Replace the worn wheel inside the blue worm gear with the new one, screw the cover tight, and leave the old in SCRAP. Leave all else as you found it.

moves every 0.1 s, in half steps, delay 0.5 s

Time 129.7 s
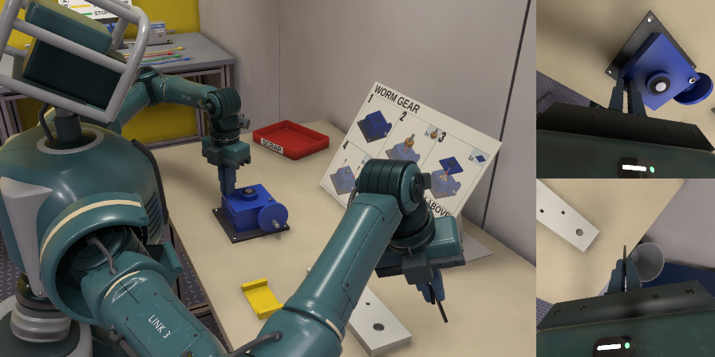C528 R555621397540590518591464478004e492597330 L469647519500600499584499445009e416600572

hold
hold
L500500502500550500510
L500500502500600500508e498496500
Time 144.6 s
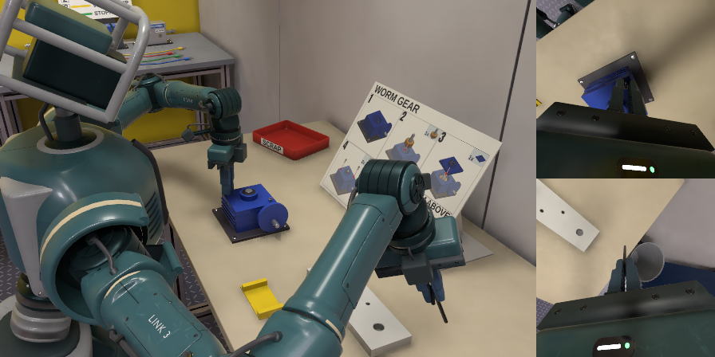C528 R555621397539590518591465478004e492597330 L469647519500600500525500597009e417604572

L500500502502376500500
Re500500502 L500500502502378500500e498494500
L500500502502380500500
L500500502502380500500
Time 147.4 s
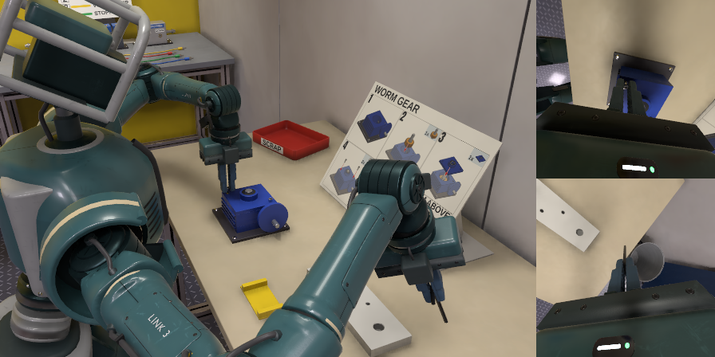C528 R555621397539590518591465478004e492597330 L470646520500600500592500540009e416598572

L500506500500500500509
L500502500
hold
L500498500
L500490500
L500482500500508500500
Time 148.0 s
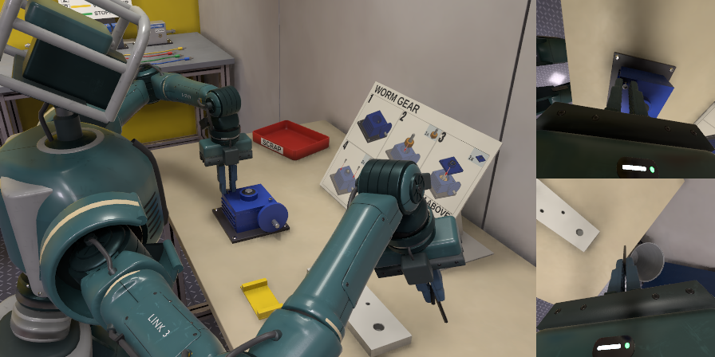C528 R555621397539590518591465478004e492597330 L470646520500600500591500540017e416598572

L500478500500546500500e501486498
L500478500500588502500e502488500
L502478500498608500500
L502478500498612500500
L500478500500614500500
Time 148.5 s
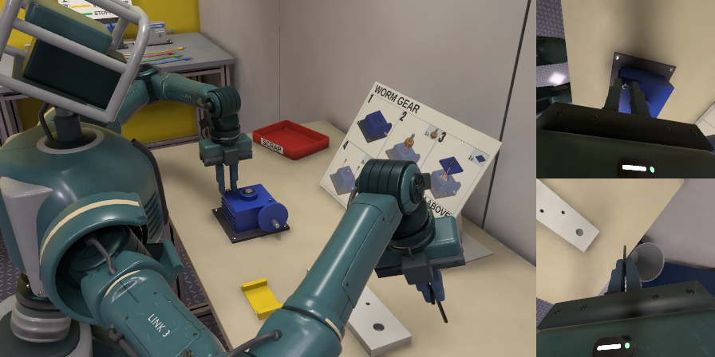C528 R555621397539590518591465478004e492597330 L469646520500600500592500540018e416598572

L501480498500614500500
L507482496500614500500e510494498
L515486494498614500500
L523492492498612500500
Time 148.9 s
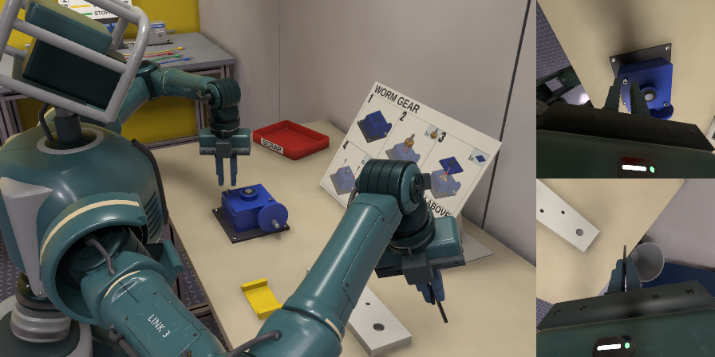C528 R555621397539590518591465478004e492597330 L469641520500600500600500498018e416596572

L529498491500614500500
L532500490500614500500
L532500488500614500500
L534500487500614500500e536504487
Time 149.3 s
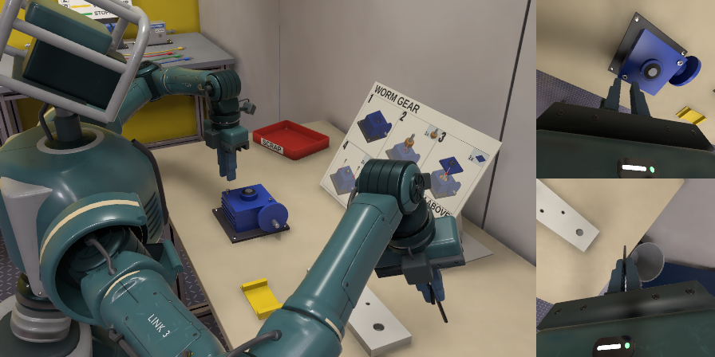C528 R555621397539590518591465478004e492597330 L470637519500600500557500418018e418596571

L534502487500614500500e532500488
L534500487498614500500e530492486
L532500488498614500500e526490487
L534500487498616500500e529490484
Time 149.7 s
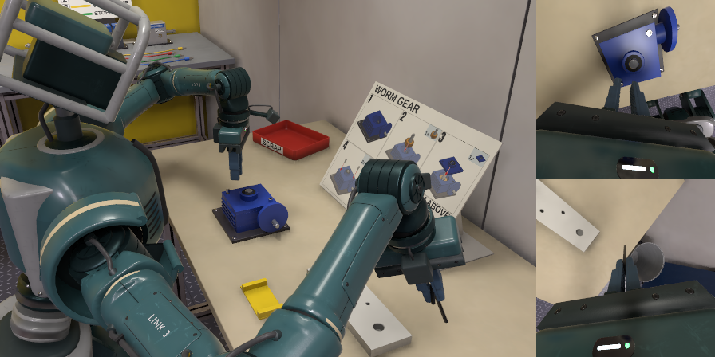C528 R555621397539590517591465478004e492597330 L475635518500600500488500401018e424598569

L534502487500614500500
L532500488500614498500
L530502488498616500500
L525506492498612500500e519490487
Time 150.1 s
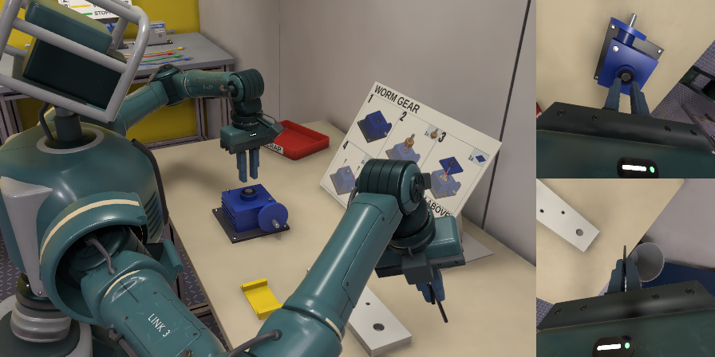C528 R555621397539590518591464478004e492597330 L483636514500600500413500451018e432598566

L521510493500614500500e512484491
L514512497500612500500
L508518498498614500500
L502520500498616500500
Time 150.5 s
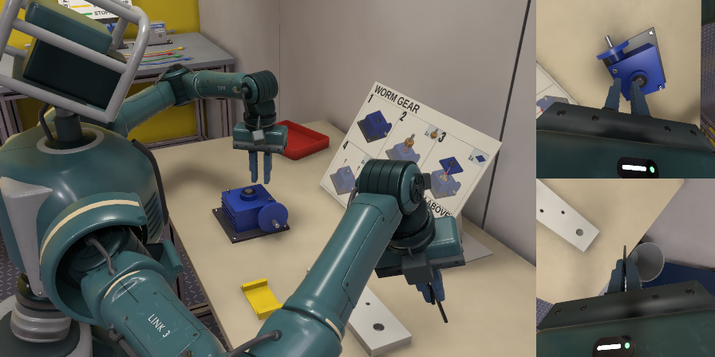C528 R555621397539590517591465478004e492597330 L489636512500600500402500522018e438597563

L500520498500606500500
L500514500500566500500
L500504500500526500500
hold
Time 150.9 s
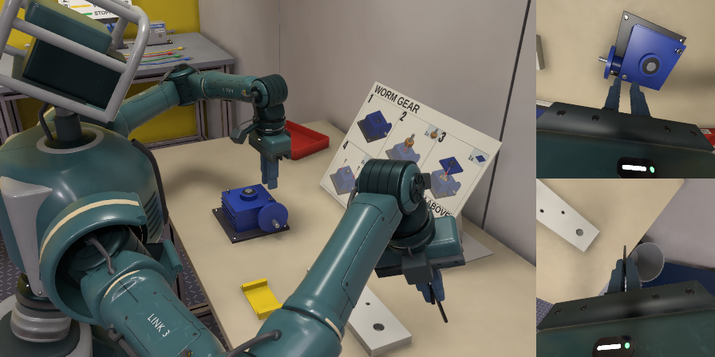C528 R555621397540590518591464478004e492597330 L494637510500600500460500592018e441596561

hold
hold
L500512500
L500524500
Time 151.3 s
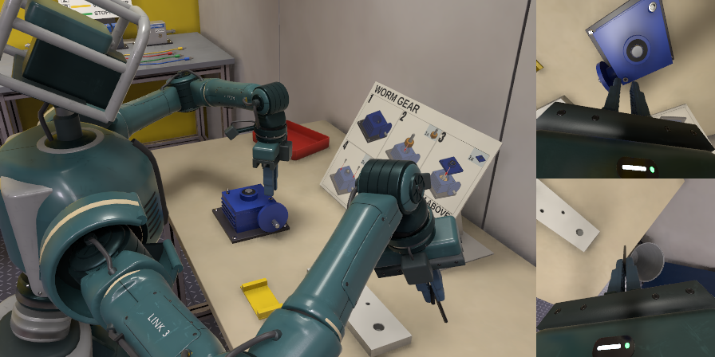C528 R555621397539590518591465478004e492597330 L495641510500600500529500596018e442600561

L500528500
L500524500
L498516500
L498506500500500500483
